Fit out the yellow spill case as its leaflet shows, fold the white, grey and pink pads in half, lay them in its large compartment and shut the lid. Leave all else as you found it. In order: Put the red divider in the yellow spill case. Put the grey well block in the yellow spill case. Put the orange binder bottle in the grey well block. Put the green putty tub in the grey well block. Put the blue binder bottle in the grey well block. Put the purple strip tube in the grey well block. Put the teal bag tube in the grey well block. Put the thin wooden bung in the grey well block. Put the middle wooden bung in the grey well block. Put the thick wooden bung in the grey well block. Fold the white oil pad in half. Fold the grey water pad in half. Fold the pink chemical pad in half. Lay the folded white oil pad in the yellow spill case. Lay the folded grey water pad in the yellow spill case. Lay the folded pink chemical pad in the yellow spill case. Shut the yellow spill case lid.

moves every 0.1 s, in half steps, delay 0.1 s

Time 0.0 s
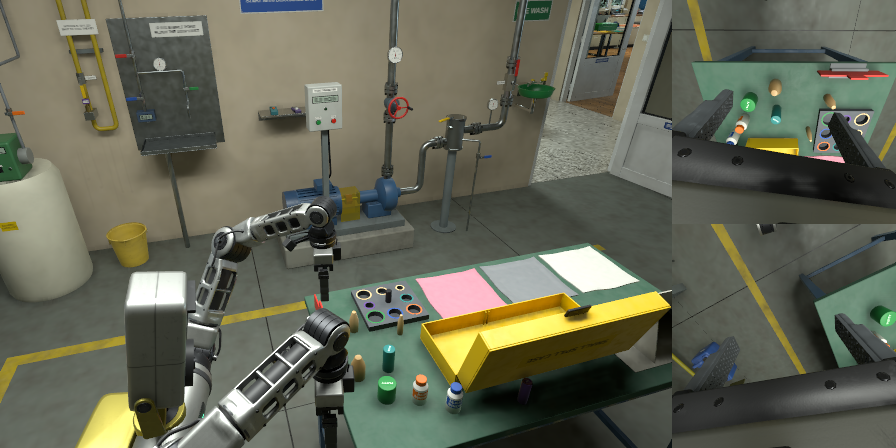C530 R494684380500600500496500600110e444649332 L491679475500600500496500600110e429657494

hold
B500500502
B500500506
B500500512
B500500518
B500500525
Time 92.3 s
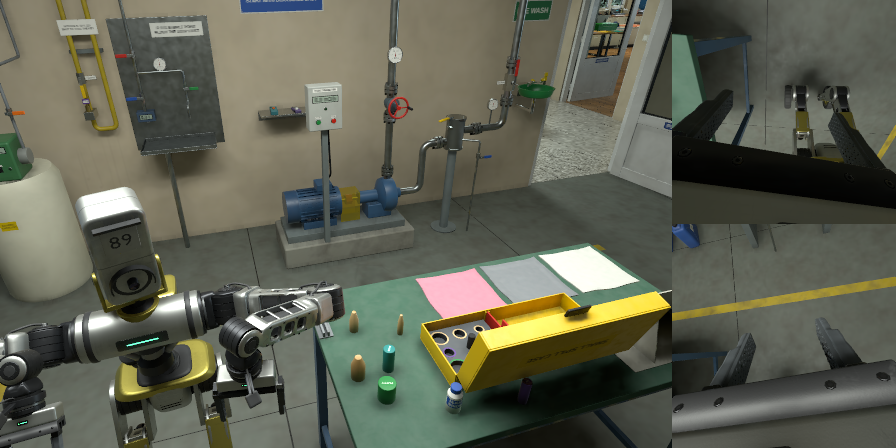C530 R354713369520581445406500466070e270669395 L454704399500600500401500487110e492674453

B512500539
R502500499 L502502499 B513500545
B514501551
L501500502 B515501556
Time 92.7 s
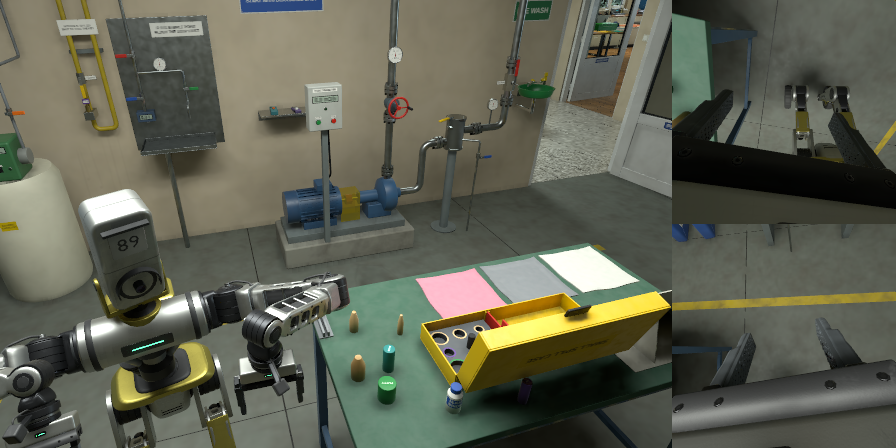C530 R368712364527581448411500455070e281669380 L464704405500600500403500475110e495674463

R502500499 B517501561
B518501566
L501500502 B519501571
L501500502 B520502575
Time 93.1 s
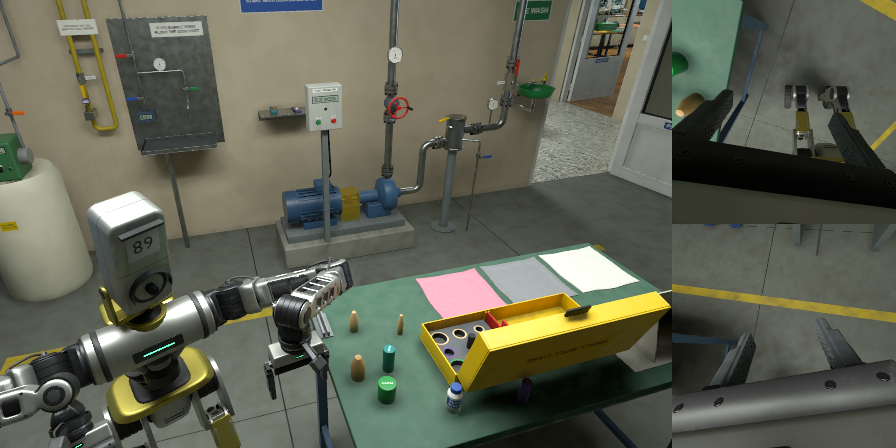C530 R392712359536581454421500439070e302669359 L478704417500600500409500458110e498675479

R501500502 B521502578
R503500501500498500500 B522502580
B522501582
B522501584
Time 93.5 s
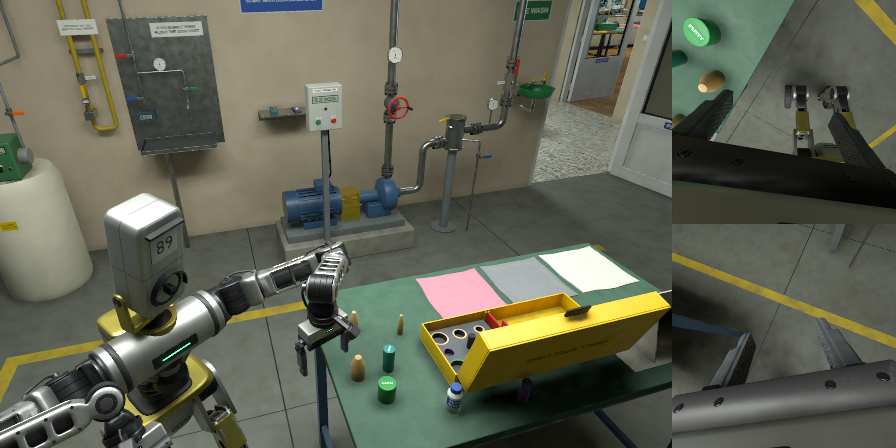C530 R422712359546581464438500422070e334669339 L492704436500600500422500438110e497675501

B523502586
B524502586
B524502586
B523502585
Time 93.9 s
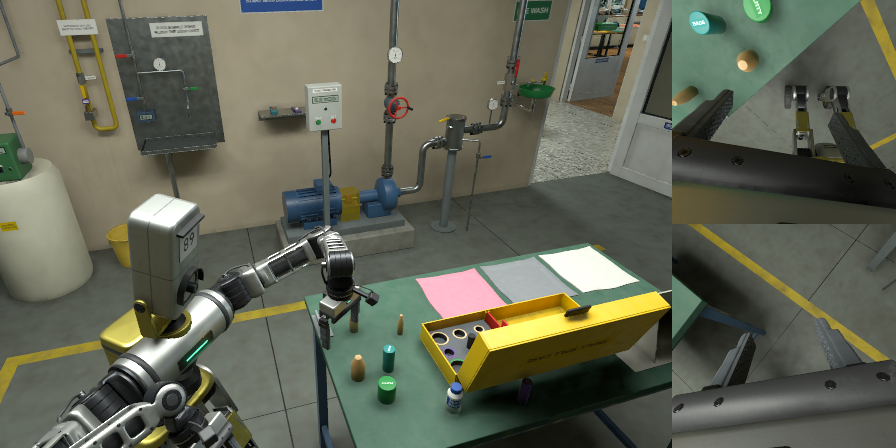C530 R453712367553581477460500408070e373669325 L502704460500600500440500420110e490675523

B522502584
B522502582
B521502580
B521501577
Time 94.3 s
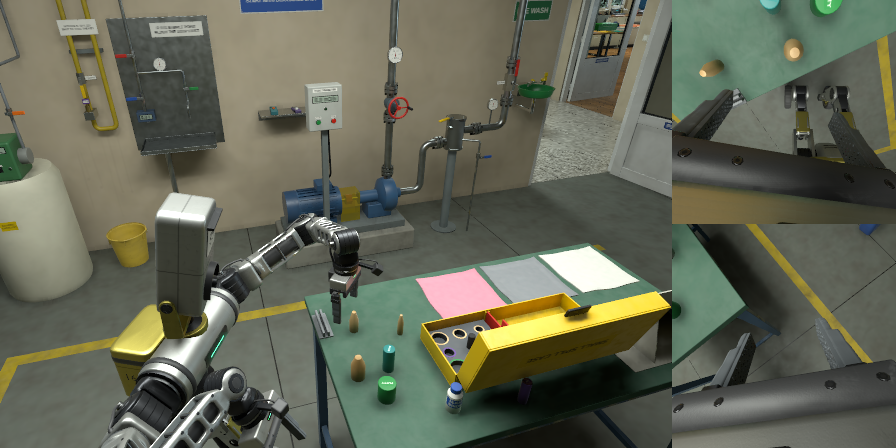C530 R481712382558581491484500401070e413669322 L505704484500600500462500408110e478675543

B520501573
R499500498 B519501569
B517501565
B516501561
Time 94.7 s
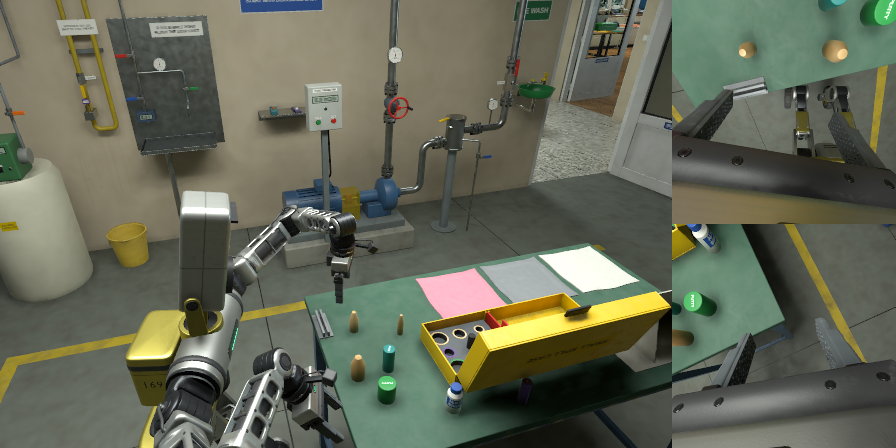C530 R501713401558581503505500400070e449669328 L503704505500600500482500402110e463675557

B515501555
B514501549
B512500544
B510500538
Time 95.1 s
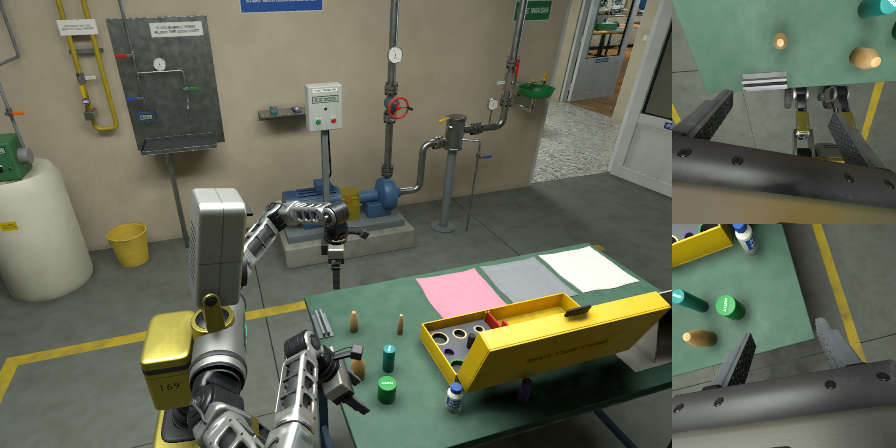C530 R513713417557581512521500402070e475669337 L499704521500600500498500400110e451675566

R499500498 B508500531
B506500523
R499500498 L502500499 B505500517
R498500496500502500500 B503500510
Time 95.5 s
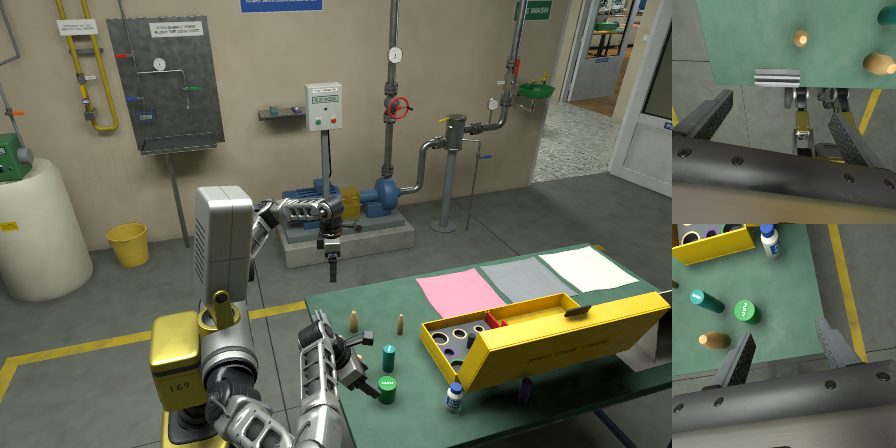C530 R518713426556581517529500404070e488670344 L495704528500600500507500400110e443675569

R499500498
L499500498
hold
hold
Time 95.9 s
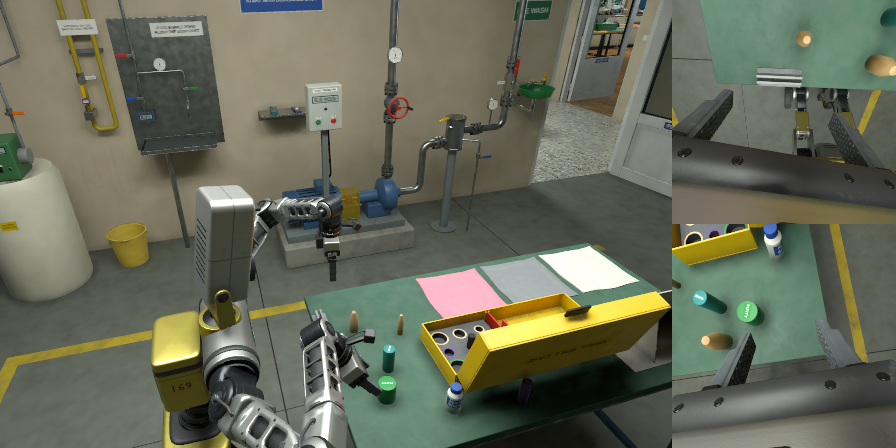C530 R519712427556581517530500404070e491670345 L495704529500600500508500400110e441674570

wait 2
B501500500
B503500500
B505500500
B506500500
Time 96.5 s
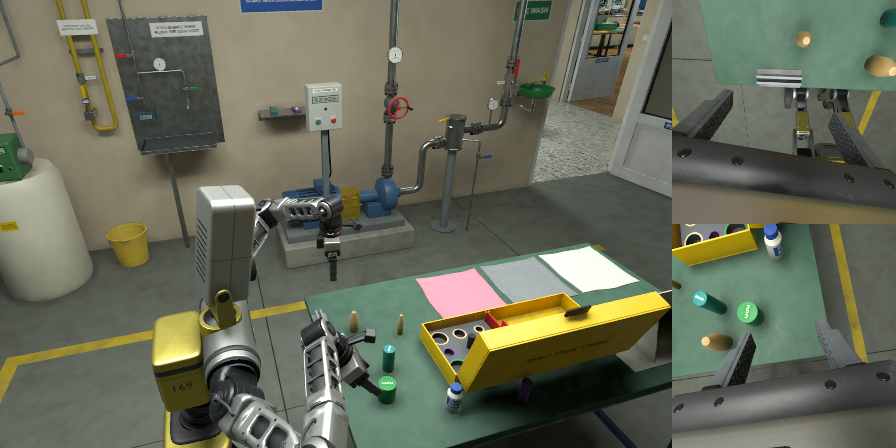C530 R520712427556581517530500404070e491670346 L495704529500600500508500400110e442674570

B507500500
B508500500
B509500500
B510500500
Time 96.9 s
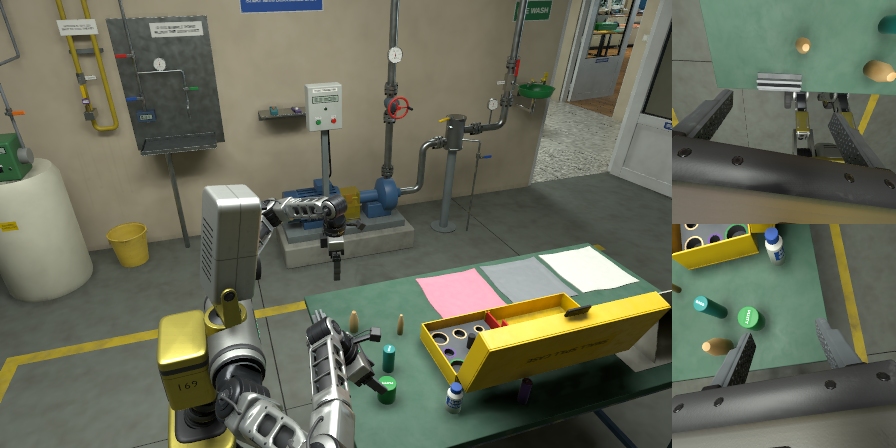C530 R523713428556581517530500404070e494670346 L498704530500600500508500400110e445674571

B511500500
B511500500
B510500500
B509500500
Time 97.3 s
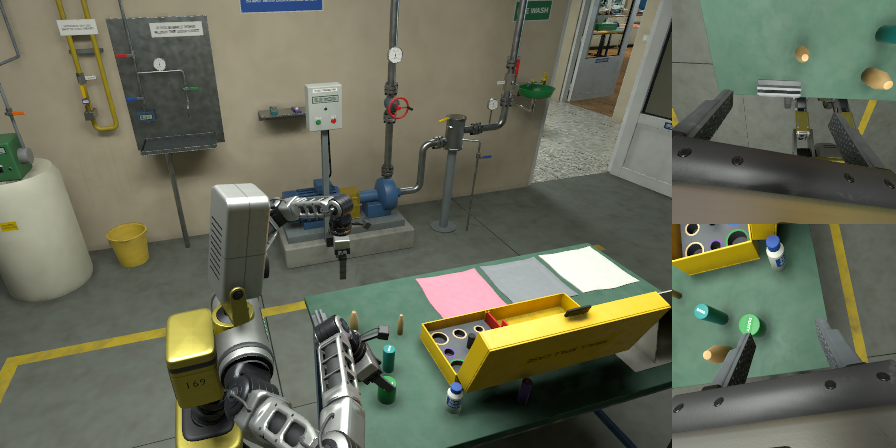C530 R527713430556581517530500404070e498670348 L503704531500600500508500400110e449674572

B508500500
B507500500
B506500500
B504500500
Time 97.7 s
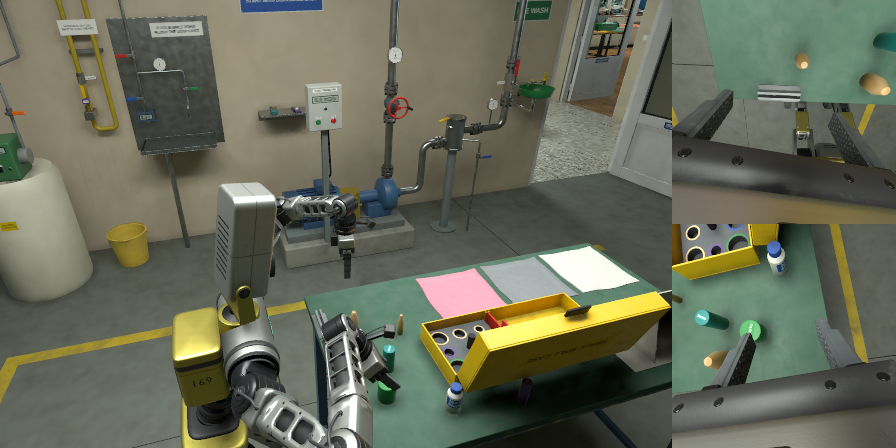C530 R530713430556581517530500404070e502670349 L506704532500600500508500400110e452674573

B503500500
hold
hold
hold
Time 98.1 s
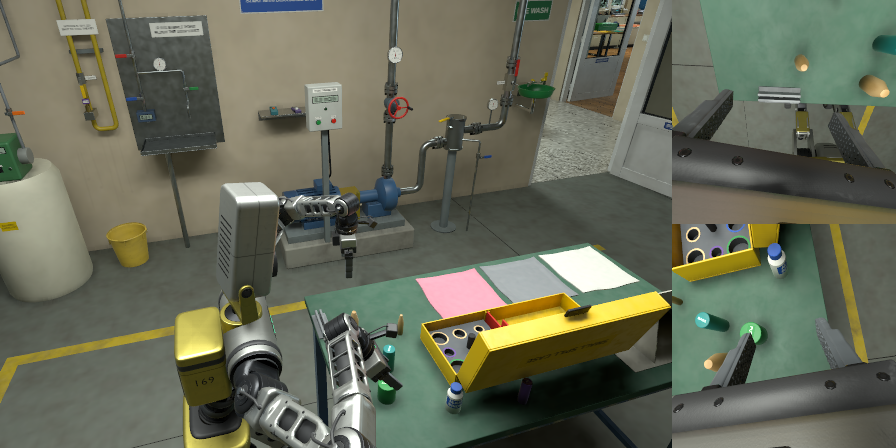C530 R531713431556581517530500404070e503670349 L507704533500600500508500400110e454674574

hold
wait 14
R501502502
R499512510499496503500
R500526521497492504500
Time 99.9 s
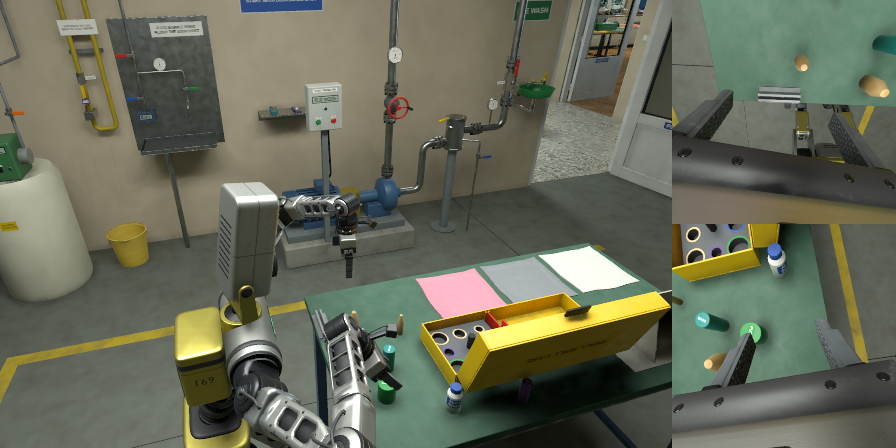C530 R531713431556581517530500404070e503670349 L507704533500600500508500400110e454674574

R499540532498490505500
R500548541497486506503
R499552544497484506500
R499552544497484506500
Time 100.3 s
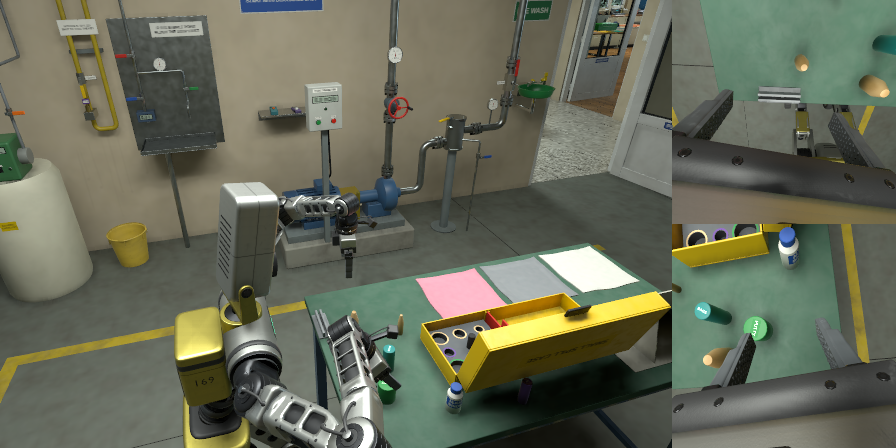C530 R531720437551584520537499407073e509669355 L507704533500600500508500400110e454674574

R498552542498486508500e534502541
R498554542498486508500e532504542
R499554544498484508500e533510543
R500550541497484506503
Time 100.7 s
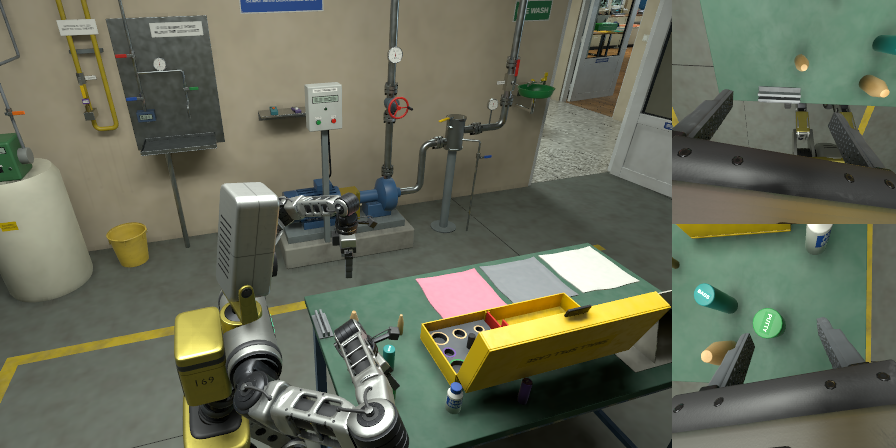C530 R531732446544587523547499412073e516670364 L507704533500600500508500400110e454674574

R499540532498488505500
R499528523499492503500
R500514512
hold
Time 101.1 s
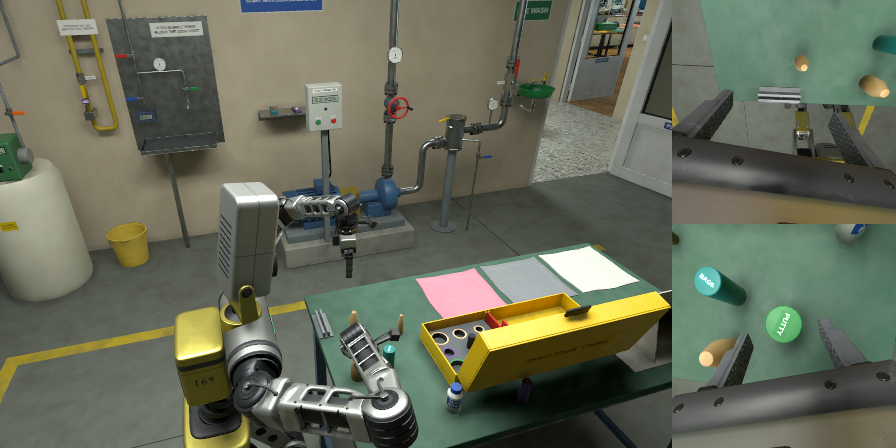C530 R531741454538589525554500416076e522673371 L507704533500600500508500400110e454674574

R500500500501500502500
hold
hold
hold
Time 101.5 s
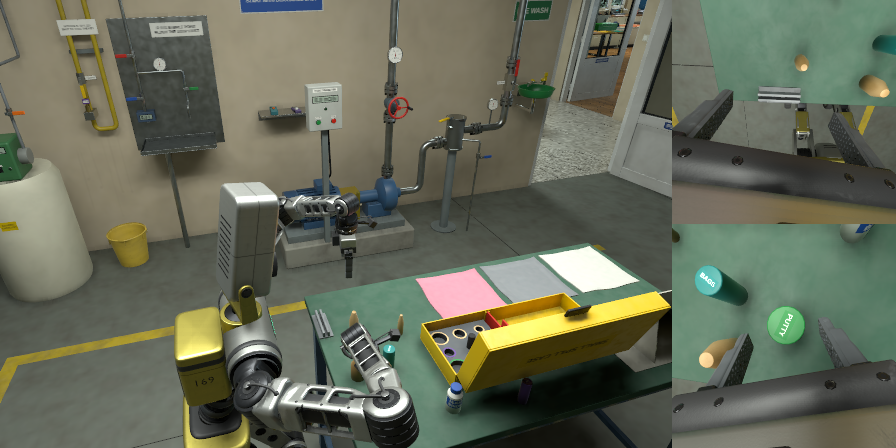C530 R531741454538589525555500416076e522673372 L507704533500600500508500400110e454674574

R500508500500500500497
R504518503500500500495
R506530503
R509536504500500500497
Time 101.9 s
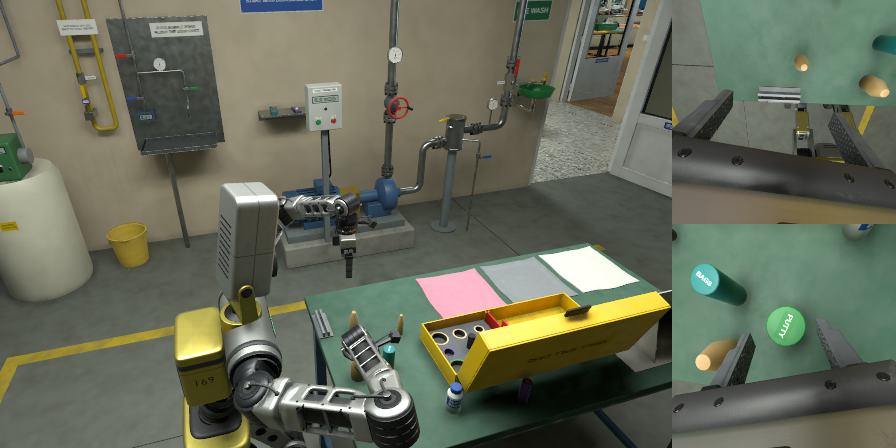C530 R531744455538589525555500416071e522674372 L507704533500600500508500400110e454674574

R509538504
R509536504e509514513
R506530503
R505520502
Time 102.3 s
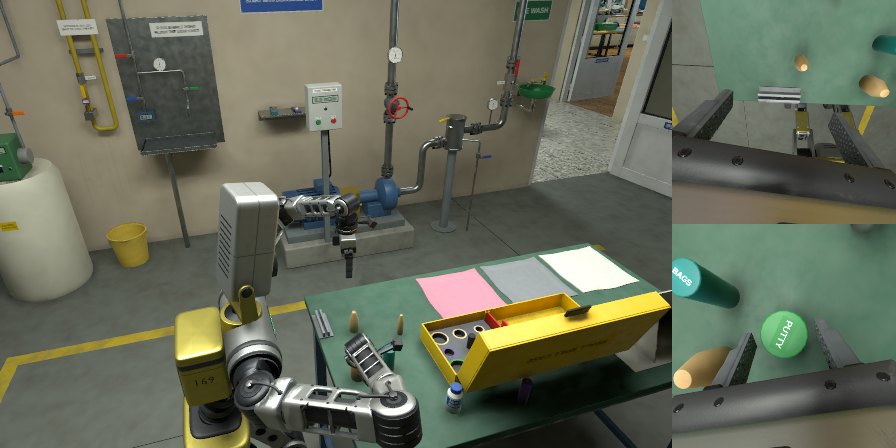C530 R533752455538589525555500416068e525678374 L507703533500600500508500400110e454674574

R503510501
hold
hold
R500500500500500500460
R500500500500500500460
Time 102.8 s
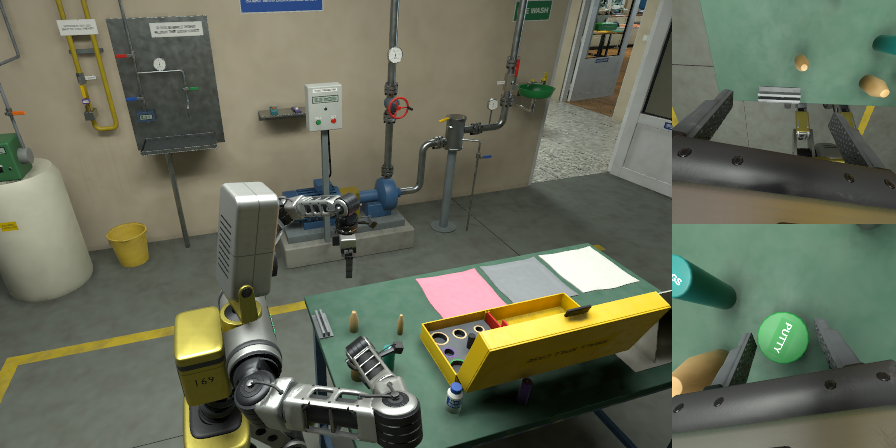C530 R533754456538589525555500416068e525679375 L507704533500600500508500400110e454674574

R500500500500500500460
R500500500500500500490
R500500500500500500490
R500500500500500500490
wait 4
R503484501
R505464502
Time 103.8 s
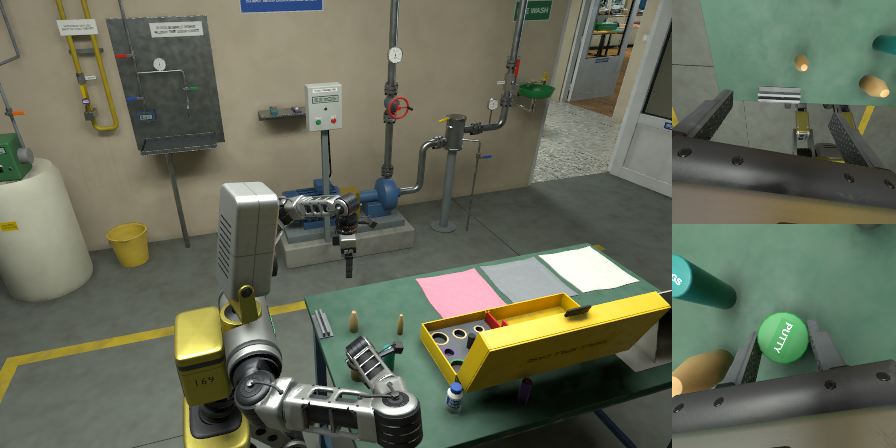C530 R533754456538589525555500416051e525679375 L507704533500600500508500400110e454674574

R509442504
R512432505
R519438506499506498500e488464502
R527452508499514498500
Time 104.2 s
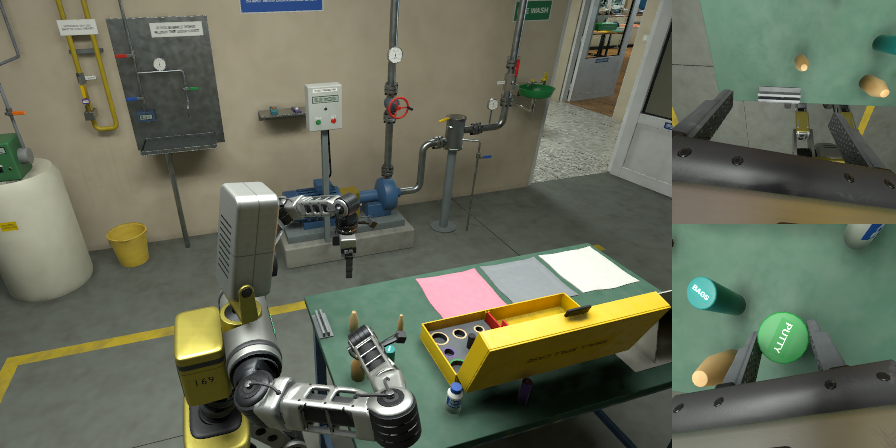C530 R535743456538589525555500416051e523675374 L507704533500600500508500400110e454674574

R536468512500522500500
R543480515500528500500
R546488518500530500500
R546490518502530499500
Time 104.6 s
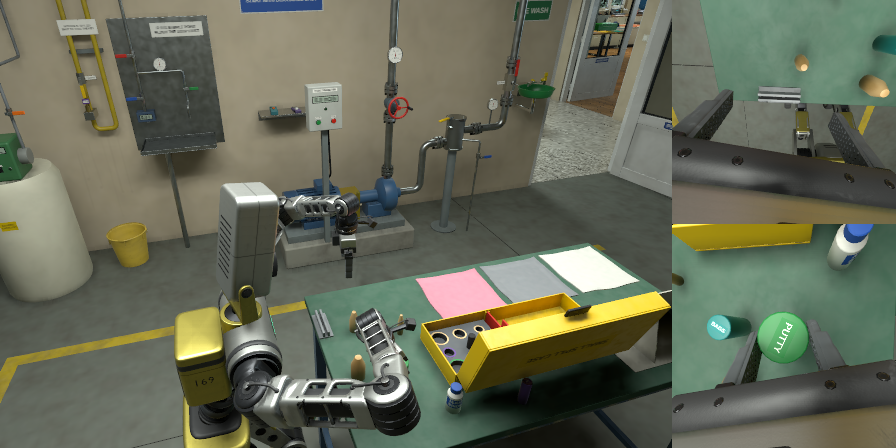C530 R542736459541589519542500409051e523670378 L507704533500600500508500400110e454674574

R545488516502530499500
R545488516499530498500
R545488516499530498500e506490545
R544488517500530500500e505490543
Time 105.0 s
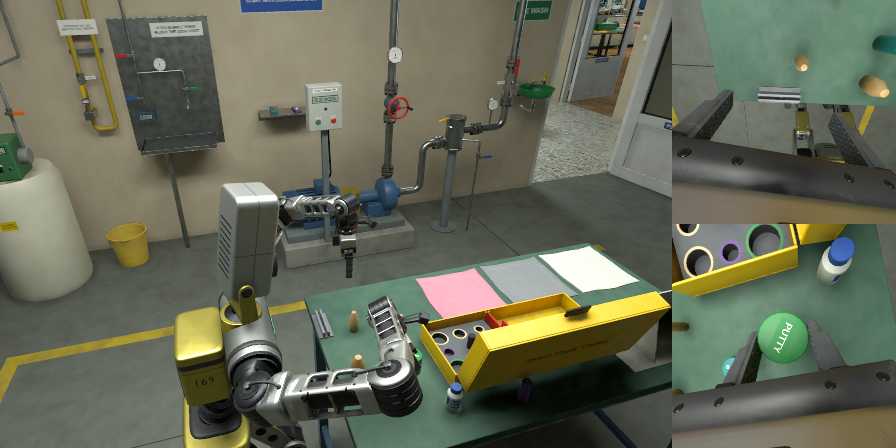C530 R552733462544589509520500402051e525669387 L507704533500600500508500400110e454674574

R545488516500530500500e505494543
R545488516500530500500
R550492516501530497500
R554494516501528497500
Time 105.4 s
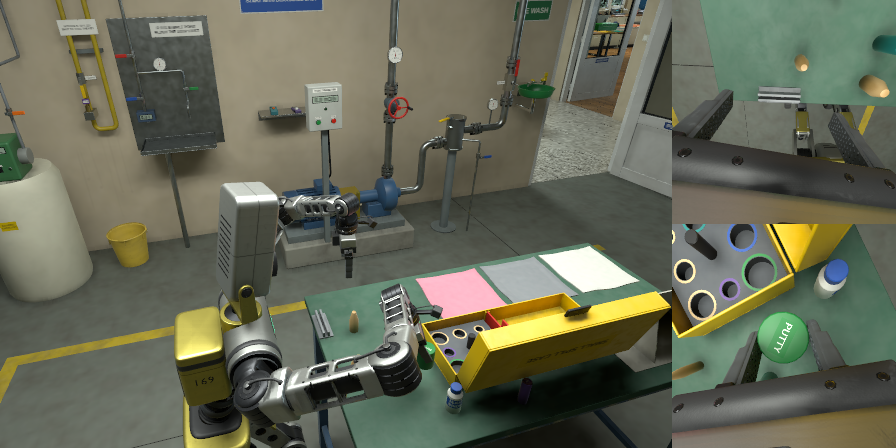C530 R562731466545589499498500400051e527668397 L507704533500600500508500400110e454674574

R561498515500528500500
R566500516500530500500
R567502518499530498500
R564502517499530498500
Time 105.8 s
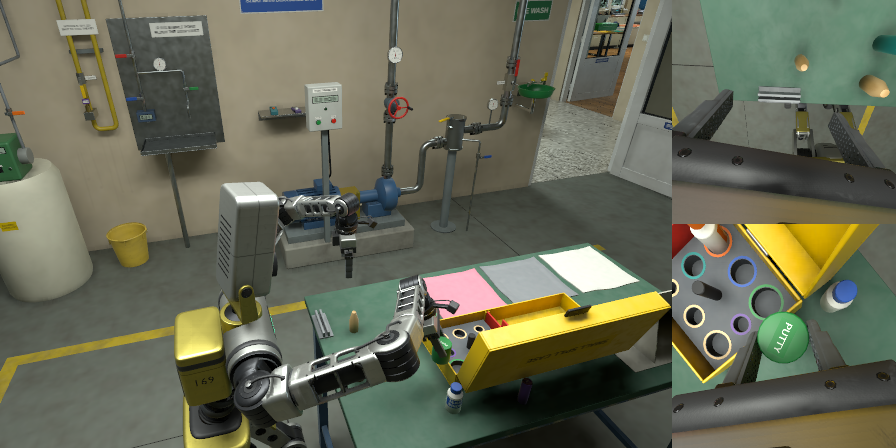C530 R575731470544589489476500403051e528671408 L507704533500600500508500400110e454674574

R563504515501530497500
R557510512501526497500
R537516509500516500500
R518520504
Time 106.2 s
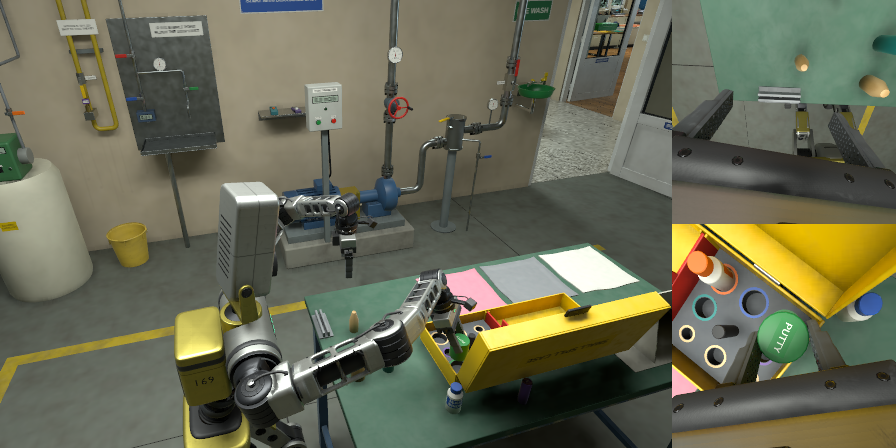C530 R588732473540589480456500410051e527678424 L507704533500600500508500400110e454674574

R505514502
R502504499501500497500
hold
hold
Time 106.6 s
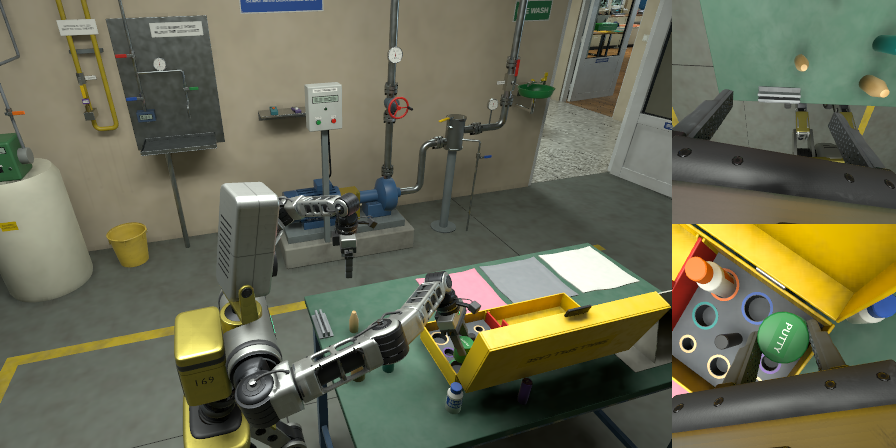C530 R590735474540589479453500412051e526681427 L507704533500600500508500400110e454674574

hold
R500502500
R499504498
R499508498
R499510498
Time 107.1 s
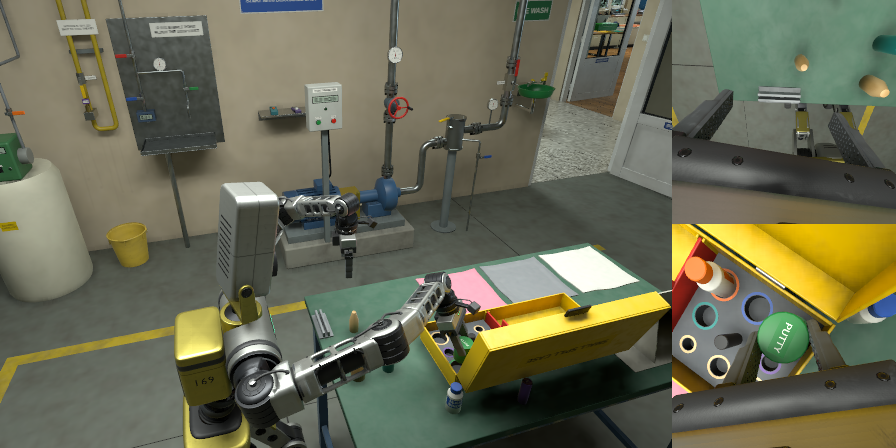C530 R590736474540589479453500412051e527681426 L507704533500600500508500400110e454674574

R499512498
R499512498
R498510501
R498510501
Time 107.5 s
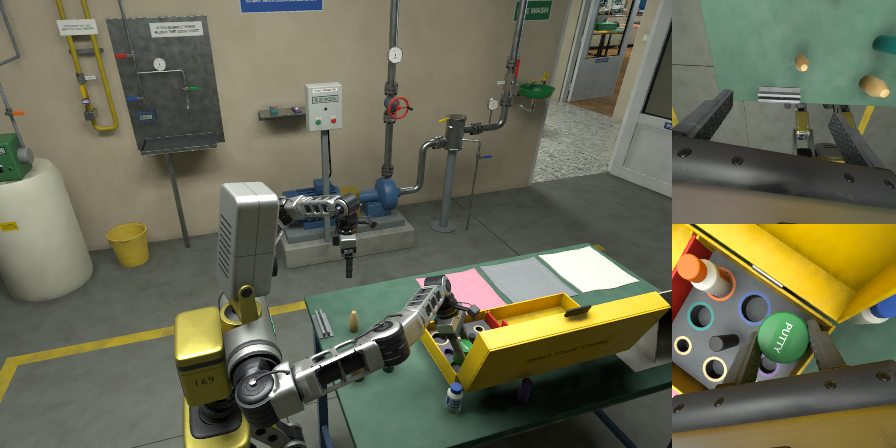C530 R590738473540589479453500412051e527682426 L507704533500600500508500400110e454674574

R500510500
R500510500
R500510500
R498510501
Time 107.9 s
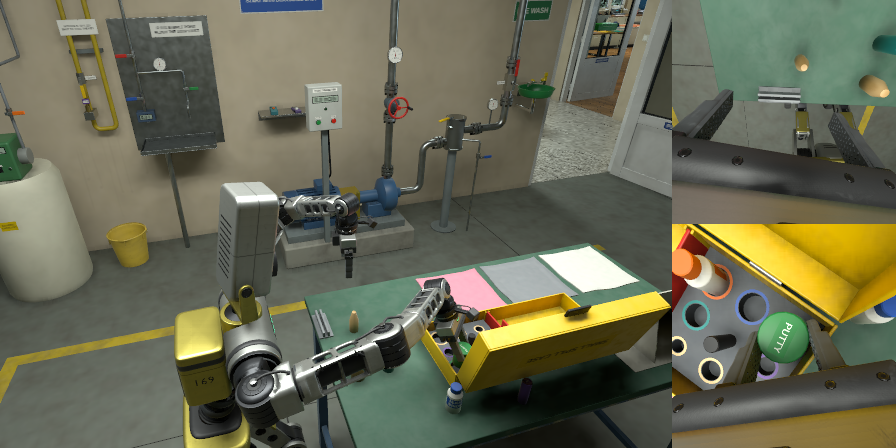C530 R590741473540589479453500412051e527683426 L507704533500600500508500400110e454674574

R500510500
R500510500
R500510500
R500510500
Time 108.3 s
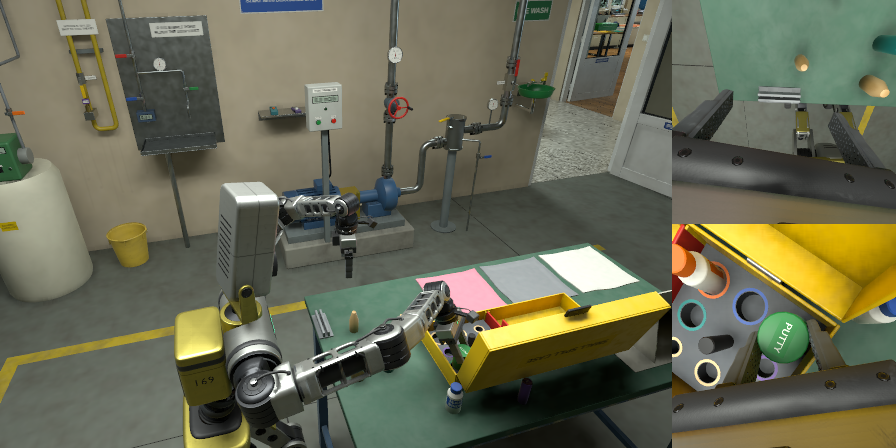C530 R590743473540589479453500412051e527684426 L507704533500600500508500400110e454674574

R500510500
R500510500
R500510500
R498510501
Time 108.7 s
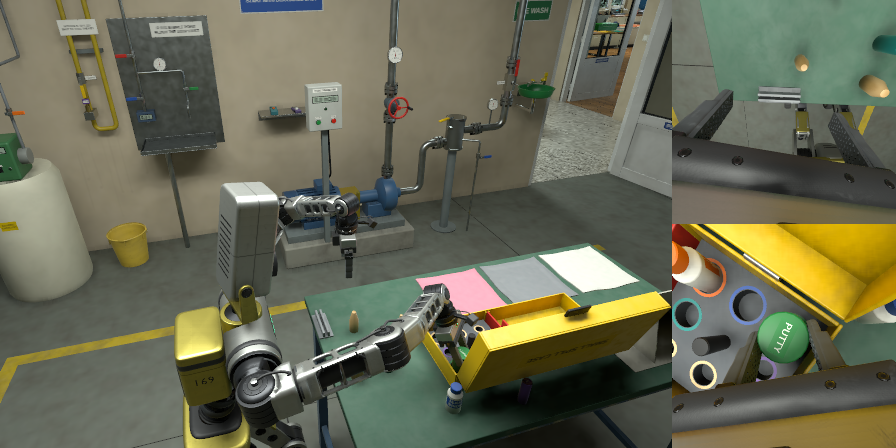C530 R590746473540589479453500412051e528686426 L507704533500600500508500400110e454674574

R500512500
R500512500
R500510500
R500508500
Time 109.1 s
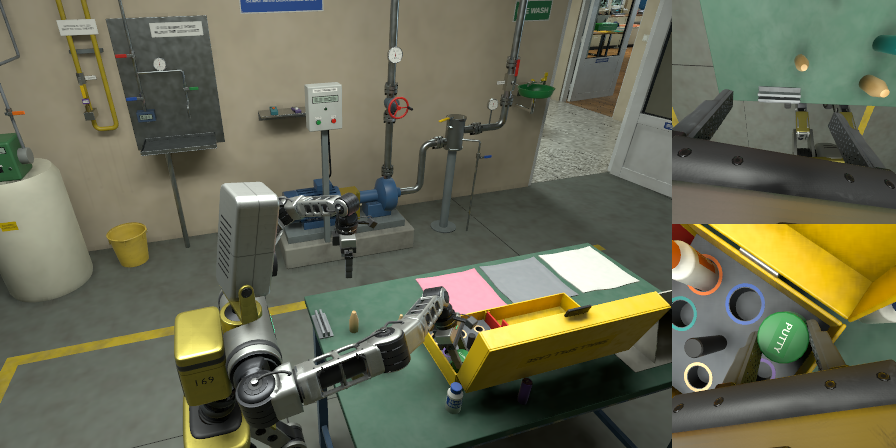C530 R590748473540589479453500412051e528687426 L507704533500600500508500400110e454674574

R500510500
R500510500
R498510501
R498510501
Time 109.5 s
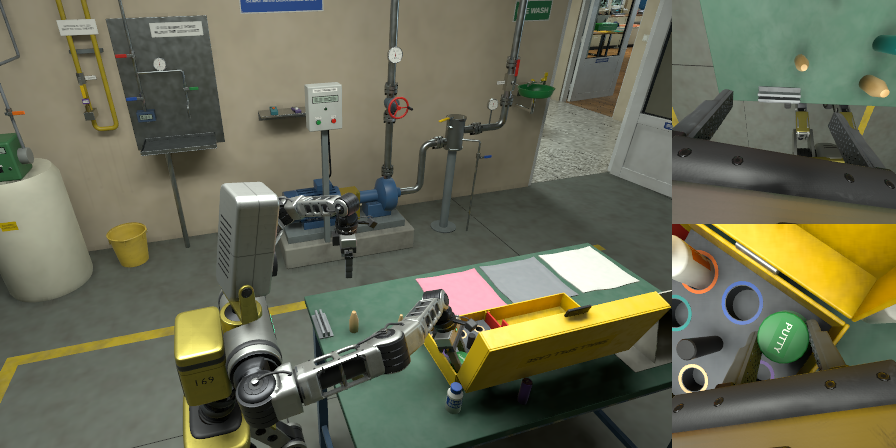C530 R590750473540589479453500412051e528688426 L507704533500600500508500400110e454674574

R498512501
R500514500
R500500500
hold
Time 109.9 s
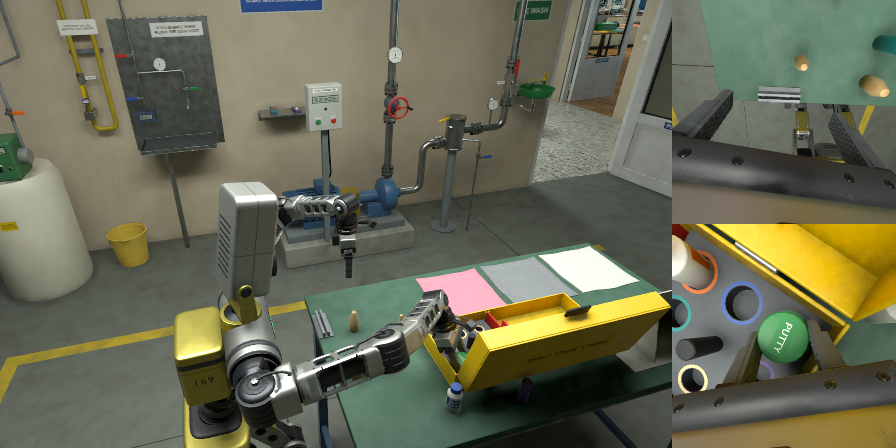C530 R590751473541589479453500412051e528689426 L507703533500600500508500400110e454674574

hold
hold
hold
hold
R500500500500500500510
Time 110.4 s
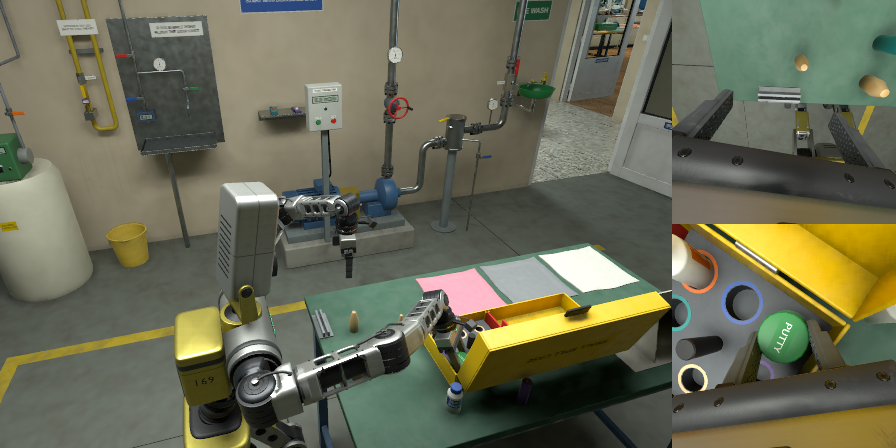C530 R590751473541589479453500412051e528688426 L507704533500600500508500400110e454674574

R500500500500500500507
hold
hold
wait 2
R498492501
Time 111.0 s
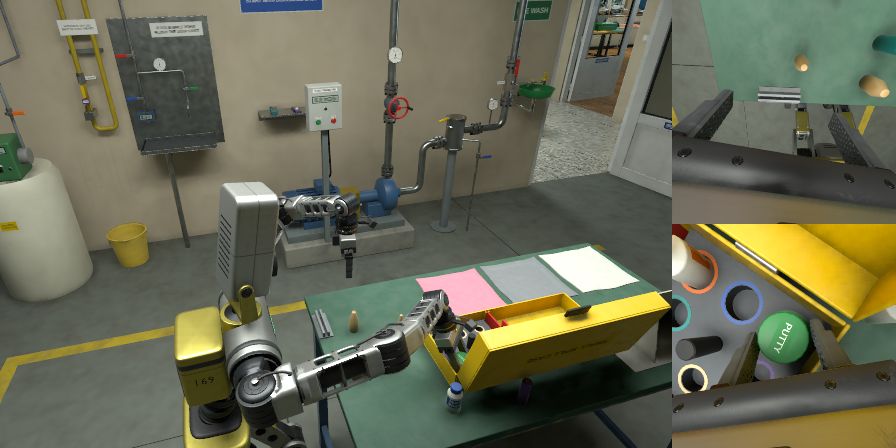C530 R590751473541589479453500412058e528688426 L507704533500600500508500400110e454674574

R495474503
R489454504
R483442502500498500500
R476446497498492496500
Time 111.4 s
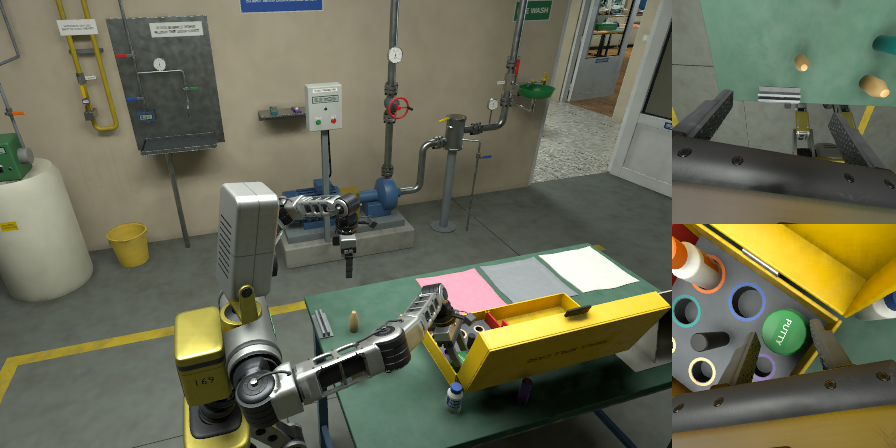C530 R588744474541589479454500411058e528685426 L507704533500600500508500400110e454674574

R466462489495482491500
R461476483495474487500
R457484480495472487500
R454488479495472487500
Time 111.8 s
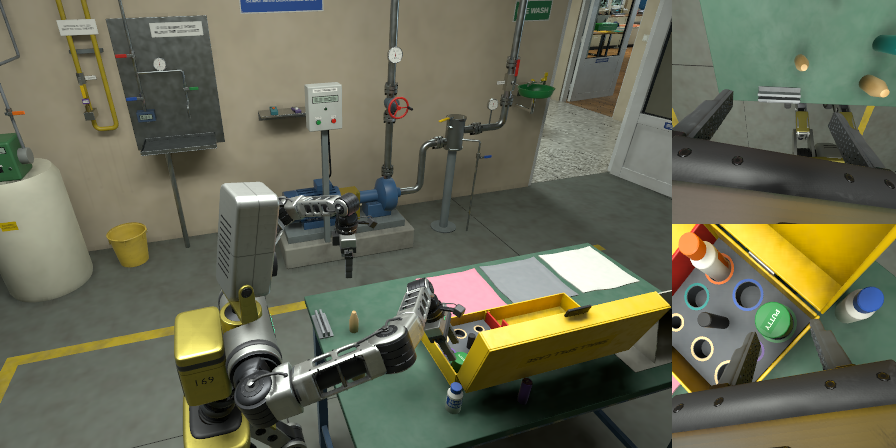C530 R581736471550585483467501406058e528676416 L507704533500600500508500400110e454674574

R452490479495472487500
R458492473495472487500
R466496464498472488500
R474502453498470488500
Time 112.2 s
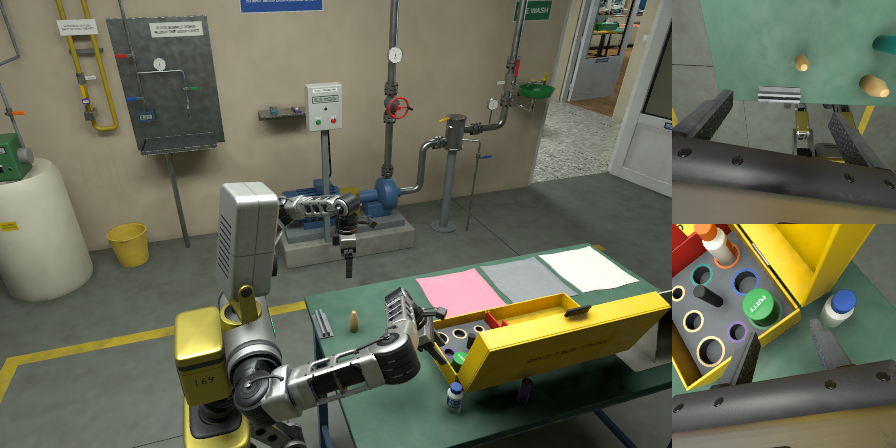C530 R572734466561579492487500401058e527670404 L507704533500600500508500400110e454674574

R480506443499470487500
R484510438499472487500e482498409
R484510438500472488500e477504408
R493516445500472488500e476514415
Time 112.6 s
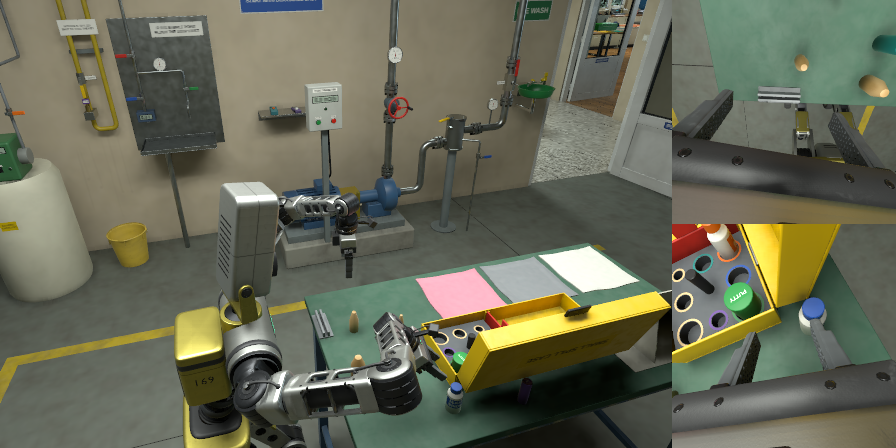C530 R568735453569572507509500400058e525668385 L507704533500600500508500400110e454674574

R509524454501476490500e480530426
R522528465501482493497e488538445
R527528478500490496497e496538463
R522520490499494498500e500528484
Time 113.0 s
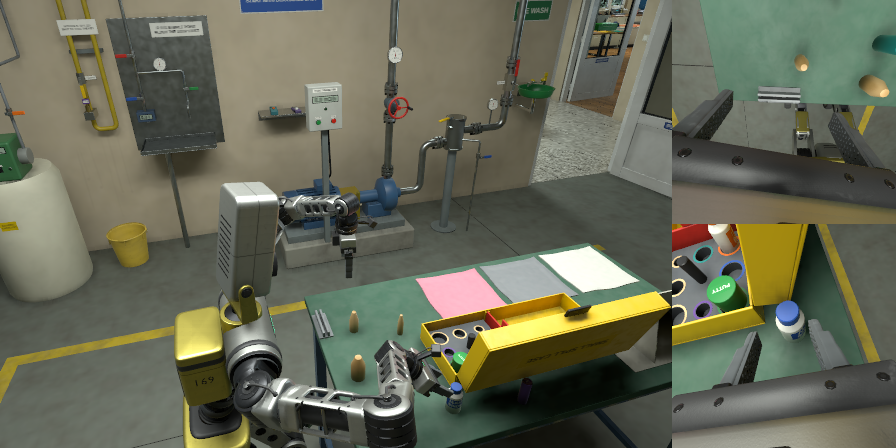C530 R570740444572567519525500403055e521674370 L507703533500600500508500400110e454674574

R510510497500498500500
hold
hold
hold
hold
